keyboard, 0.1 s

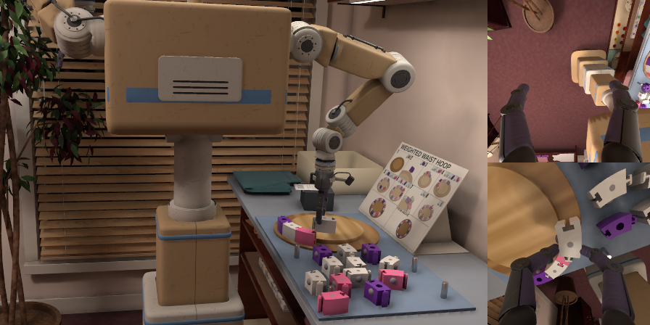R 251 523 1503, -1 100 1, -29 1 -96, 28, tips 0 -22 145, 0 23 146. L -455 101 1563, 0 100 0, 98 0 21, 126, tips 0 75 146, 0 -74 147. Base. Camera 1390, 1 23 97, 100 -4 0

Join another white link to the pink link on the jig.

R> f1 x15
